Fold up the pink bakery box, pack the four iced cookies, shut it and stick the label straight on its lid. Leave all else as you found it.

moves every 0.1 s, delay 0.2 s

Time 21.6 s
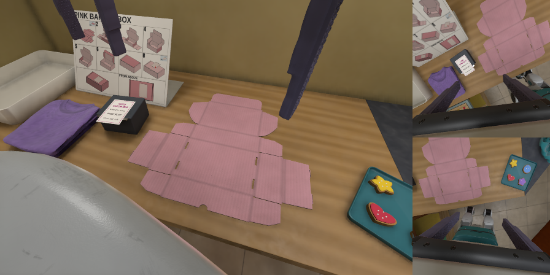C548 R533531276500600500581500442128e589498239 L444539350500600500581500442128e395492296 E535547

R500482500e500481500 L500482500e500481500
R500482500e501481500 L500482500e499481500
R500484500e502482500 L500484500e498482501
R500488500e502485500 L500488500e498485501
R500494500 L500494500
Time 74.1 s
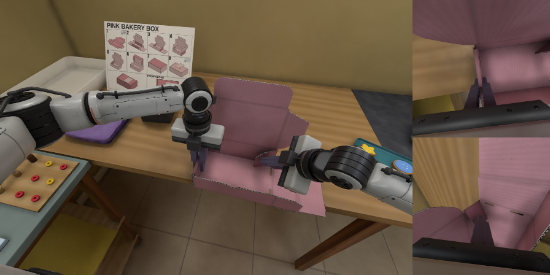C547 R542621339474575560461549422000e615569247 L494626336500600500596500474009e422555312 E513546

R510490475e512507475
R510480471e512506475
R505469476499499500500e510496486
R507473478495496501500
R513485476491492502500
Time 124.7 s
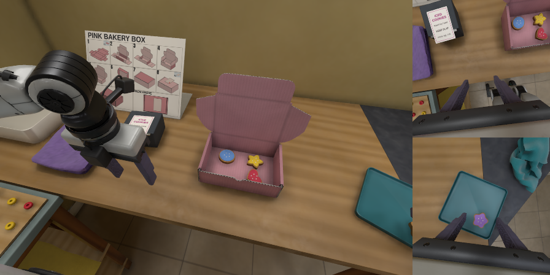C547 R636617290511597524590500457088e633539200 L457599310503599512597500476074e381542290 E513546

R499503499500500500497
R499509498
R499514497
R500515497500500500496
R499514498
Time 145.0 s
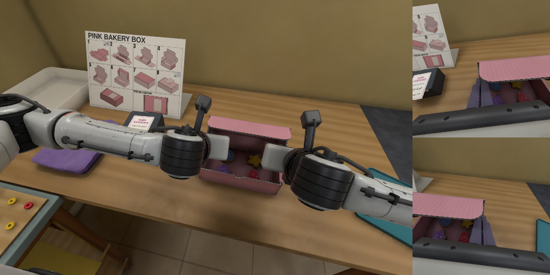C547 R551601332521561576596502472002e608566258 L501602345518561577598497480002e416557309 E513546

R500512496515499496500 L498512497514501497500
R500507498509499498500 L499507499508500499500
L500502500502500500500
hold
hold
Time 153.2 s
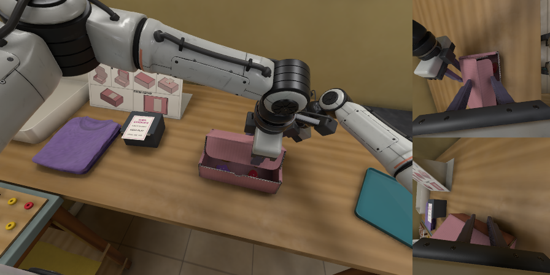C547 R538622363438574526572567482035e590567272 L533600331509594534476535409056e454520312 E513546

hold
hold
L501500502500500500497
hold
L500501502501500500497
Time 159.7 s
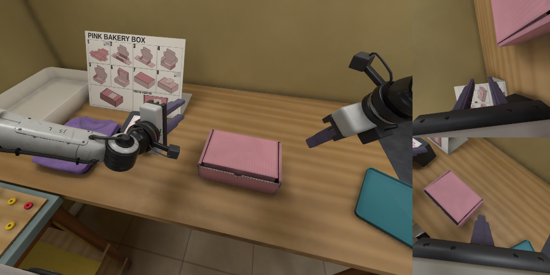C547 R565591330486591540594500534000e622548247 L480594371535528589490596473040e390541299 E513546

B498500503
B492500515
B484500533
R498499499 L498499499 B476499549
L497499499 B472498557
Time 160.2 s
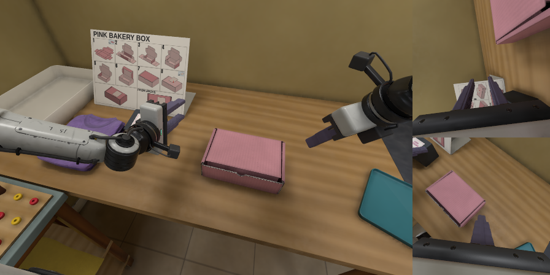C547 R565591330485591540594500534000e622547246 L480595371534529589490596473040e391541301 E513546

R499499500 B472498557
B476499550
B483500536
R501501500 B492500518
L502501501
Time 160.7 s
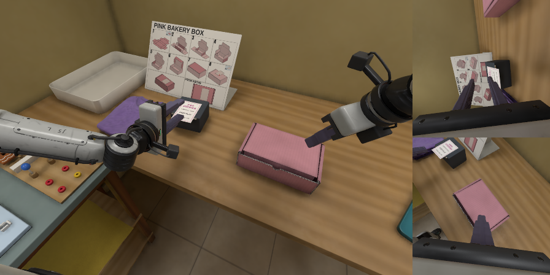C547 R565591330486591540594500534000e622548248 L479594371535528589490596473040e390541299 E514546

L503501501
R501500500
hold
hold
hold
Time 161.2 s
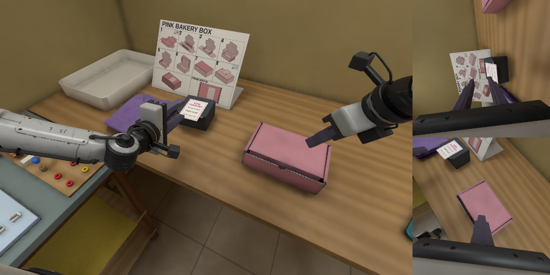C547 R565591330486591540594500534000e622548247 L480594371535528589490596473040e390541299 E513546

L499515500
L498530500
L498537500500501500500
L499533499e507515503
L499521499
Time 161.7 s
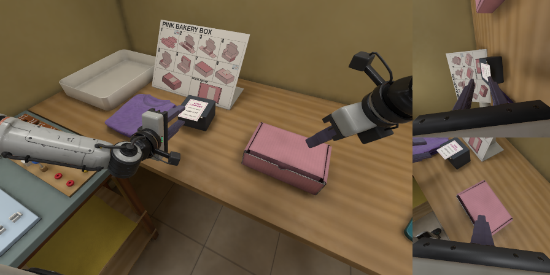C547 R565591330486591540594500534000e622548247 L479603371535528589490596473040e392544299 E513546

hold
hold
hold
hold
L504503509500500500496
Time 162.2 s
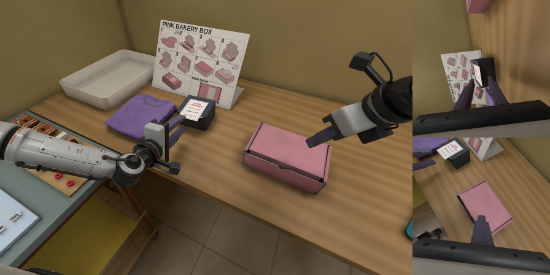C547 R565591330486591540594500534000e622548247 L479610371535528589490596473040e394549300 E513546

L507506517500500500493
L508507520
L507505518500500500490
L506502516
L505501514500500500490
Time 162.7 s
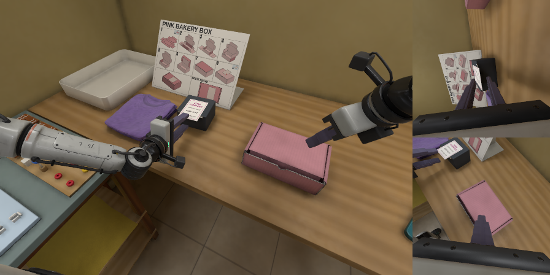C547 R565591330486591540594500534000e622548247 L482612378535528589490596474030e397550302 E513546

L503499508
L501498502500500500490
L500497500e500495501
L500497500500500500490
L500497500
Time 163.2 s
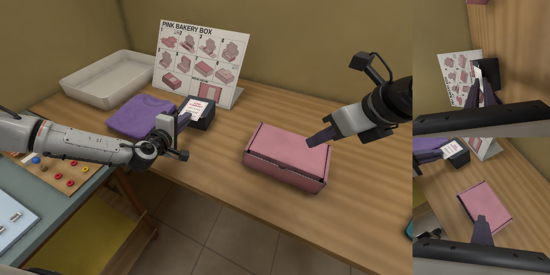C547 R565591330486591540594500534000e622548247 L484612382535528589490596474010e400551304 E513546

hold
L499501499
L499500499
L499494499
L500486500
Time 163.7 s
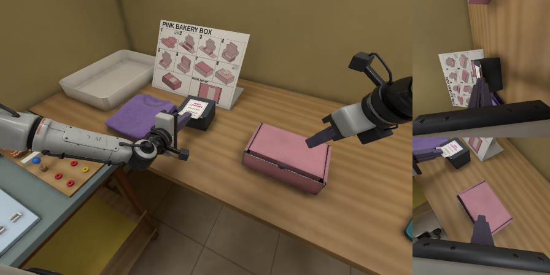C547 R565591330486591540594500534000e622548247 L484611382535528589490596474000e400550304 E513546

L500480499
L500476500
L500472501e493483498
L500469501e494481498
L500480500e497487499
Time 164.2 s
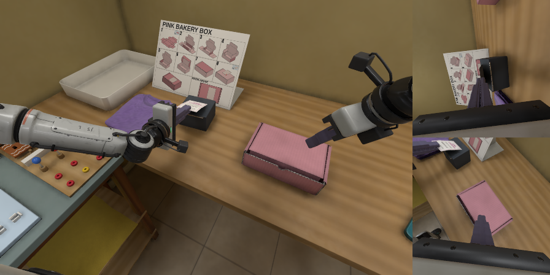C547 R565591330486591540594500534000e622548247 L483602382535528589490596474000e398545304 E513546

Le499494500
hold
hold
L500499500
hold
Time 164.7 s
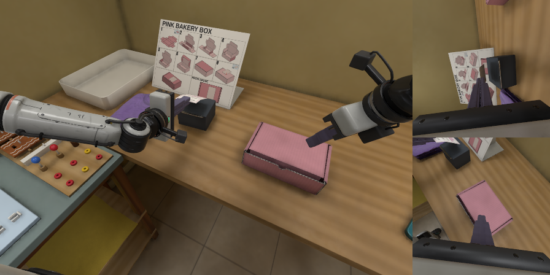C547 R565591330486591540594500534000e622547247 L483594382535528589490596473000e396539303 E513546

hold
L500499501
hold
hold
hold
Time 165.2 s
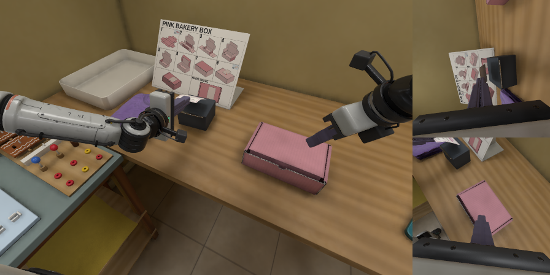C547 R565591330486591540594500534000e622547247 L483594383535528589490596474000e396539303 E513546

R508503506500503500500 L521500488501501499500
R516505513500505500500 L542500475502502499500
R519506516500506500500 L551500470503503499500
R519506515500507500500 L550500471504503499500e537513516
R518506515500507500500 L549500471504502498500e541513515
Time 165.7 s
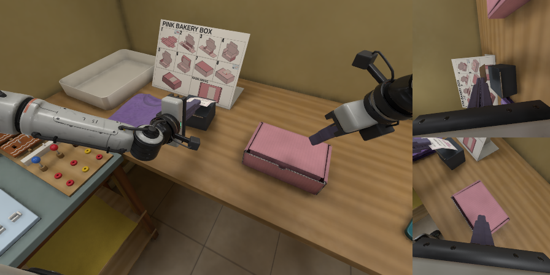C547 R569592333487591540595500530000e622548248 L492594377537527589491596475000e402541306 E514546

R519506515500506500500 L549500470503502498500e542515512
R520506515500506500500 L550500471503503498500e543516509
R519506515501507500500 L549500471503503499500e545516506
R518505515501507499500 L549500471503503499500e547515503
R517505513500506499500 L549499471504503498500e547514500
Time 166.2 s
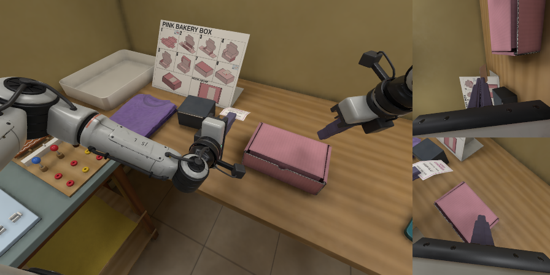C547 R580596342492591541599501517000e621549249 L522594360543519588493598482000e423550313 E513546

R511503509500504500500 L549499470504503498500e548515496
L549499470503503498500e547515492
L549499470503503498500e547513489
L545500472503503499500e544511487
L528500483
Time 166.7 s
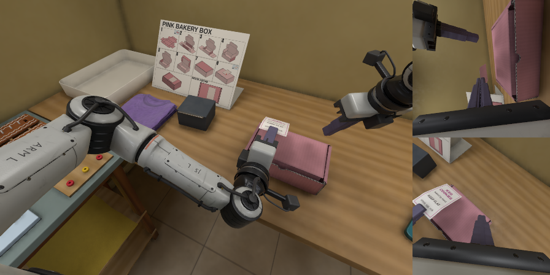C547 R586597346495591542600500510000e620549251 L549594343547512587495599489000e449558312 E513546

hold
L500500500
hold
L500501500
L499505501
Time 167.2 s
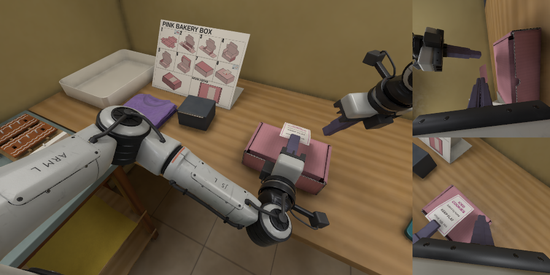C547 R586597346496591542600500510000e620549251 L559594337549510587496600491000e462561308 E514546

R499500500 L499511500
R492500503 L499514500
R484501507 L500515499
R473502513 L500516500
R465503516 L500517500
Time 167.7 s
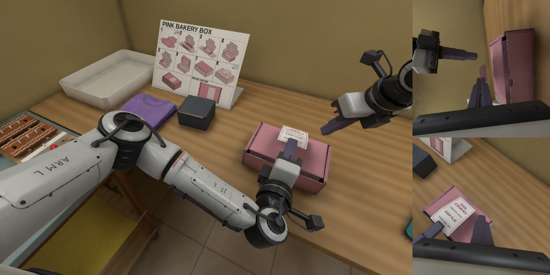C547 R584597347496591542600500510000e619549252 L558598337549510587496600491000e461563307 E513546

R465506515 L500516500497500501500
R472510512 L499514499494500503500
R484517507 L500511500490500506500e498492504
R494522503 L500508500487500507500
R499524501 L500504500491500505500
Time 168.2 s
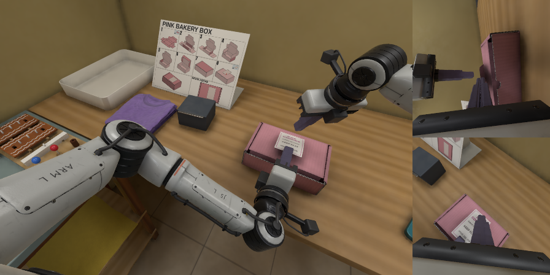C547 R568600354496591542600500510000e610551263 L558606337549514586494599487000e462567306 E513546

R500523500e501508496
R500519499e501504498
R501513500e500505498 L500499500500500500514
Re499505499
hold
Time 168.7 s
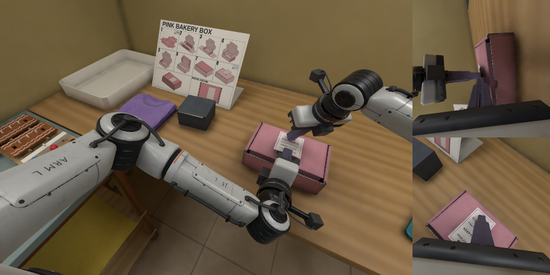C547 R567612355495590542600500510000e609555263 L558608337547528583487596475000e461564307 E513546

L500501499
hold
hold
hold
R500508500
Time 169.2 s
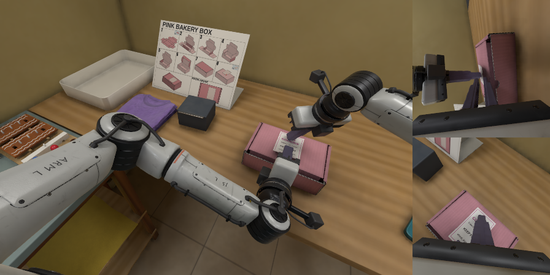C547 R567612355495590543600500510000e609556263 L558608338547528584487596475014e461564308 E513546

hold
hold
hold
hold
L501502501
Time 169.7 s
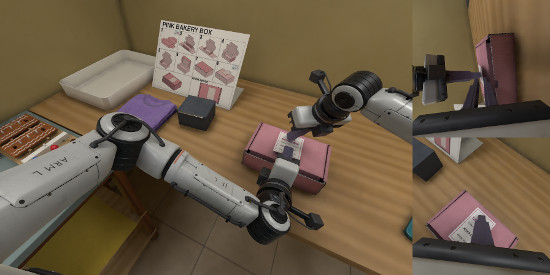C547 R567612355496590543600500510000e609556263 L558608337547528584487596475014e461564308 E513546

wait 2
L498500497
L495498491
L491494486
L491491484
L494494490
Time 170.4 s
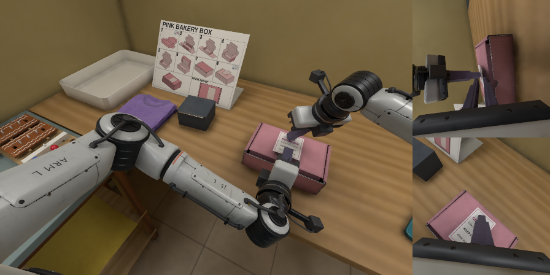C547 R567612355496590543600500510000e608556263 L557608335547528583487596475014e460564308 E513546

L498498497
hold
hold
R500499499 L490497505500500500503
R501492500499502500514 L479493508500500500506e481491508
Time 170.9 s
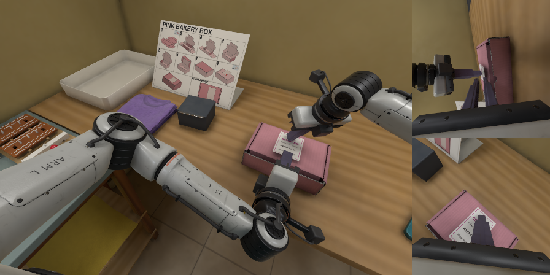C547 R567612355496590543600500510000e609556263 L554605330547528583487596475014e459564308 E513546

R502489502500508500509 L475490508e477488509
R502492503500515500515 L476490507500500500510e477488508
R504497504500519500500 L476491507
R504499505500520500513 L475492508500500500503
R505499504500520500500 L475491508
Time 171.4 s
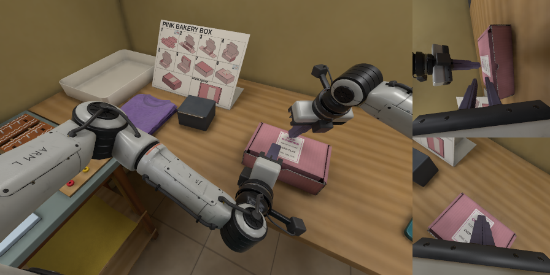C547 R567609355499591542600500501000e607555264 L546602333548528583487596475023e450560311 E513546

R504499504500520499509 L476491508500500500503
R504499504500521499500e486495512 L476491507
R504501503500520500500 L477492507
R503508502500512500500 L486495505
R501516501
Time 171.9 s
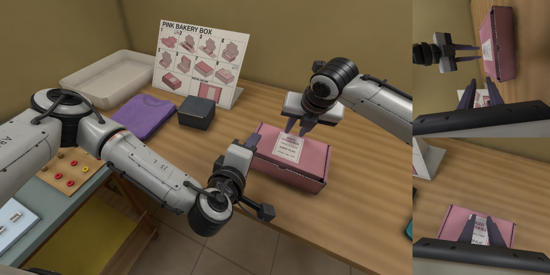C547 R570608358517591539592500460032e600554270 L531596337548528583487596475030e435554313 E513546

R501513500 L500500500
R499503499
R497495494
R494488488
R489491481
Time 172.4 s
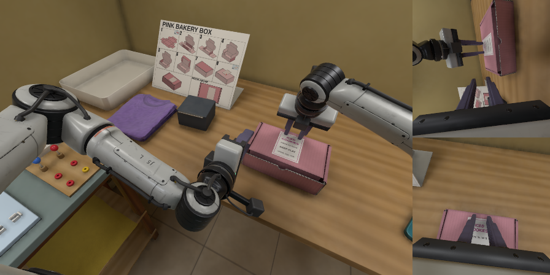C547 R571612358521591537587500450032e598555271 L527595338548528583487596475030e431553314 E513546

R486501476
R491510483
R497512494
R500509499
R499503499
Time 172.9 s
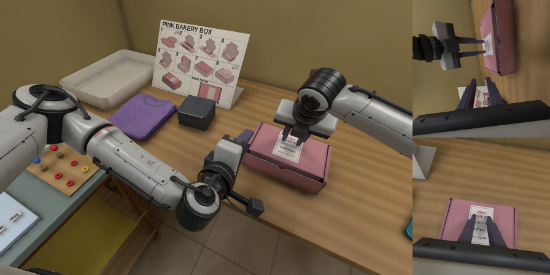C547 R565610350521591537587500451032e601557268 L527595338548528583487596475030e431553313 E513546

R497494495
R493487489
R489489481
R486499475e505500496
R491506482
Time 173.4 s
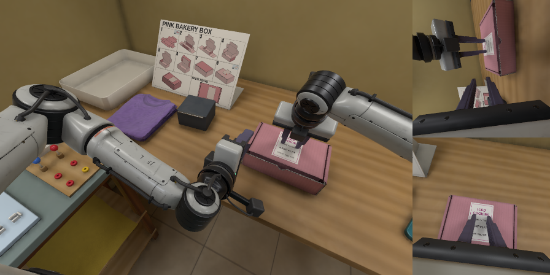C547 R564609347521591537587500451032e602557268 L527595338548528583487596475030e431553313 E513546

R497509494
R500512499
R500511501
R500506500
R500503500
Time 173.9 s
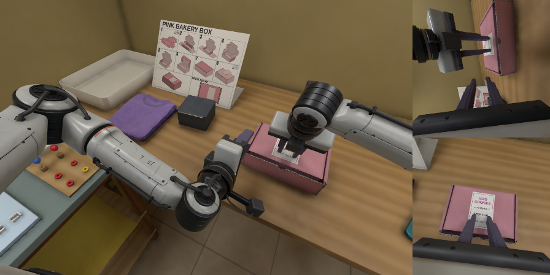C547 R560612340521591537587500451032e603558266 L527595338548528583487596475030e431553313 E513546

hold
hold
R501487499 L490495502500500500510e493492500
R504471496500500500515 L480490504500500500520
R515464486 L476488505
R526467474500500500532 L476489504500500500517
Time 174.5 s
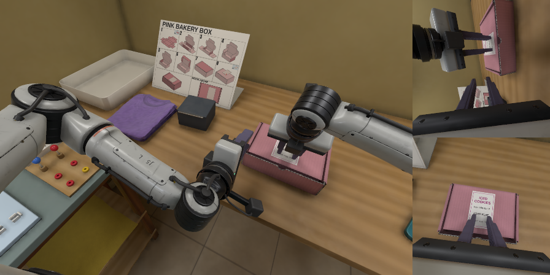C547 R560611339521591536587500451032e603558266 L526594338548528583487596475030e429552313 E513546

R535470467 L477489505
R538471464499500500517e533484466 L479490505
R538472463e532483462 L487493503
R536473465
R523484478 L500500500
